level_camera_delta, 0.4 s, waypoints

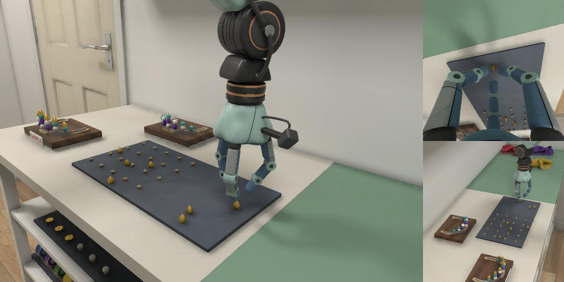R 56 248 451, 0 100 1, -99 1 -12, 23, tips 0 -20 147, 17 10 147, -17 10 146. Base. Camera 303, 1 35 94, 100 -4 0

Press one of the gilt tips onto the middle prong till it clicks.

R499512503500500500499i499500500m500500500 B500500500
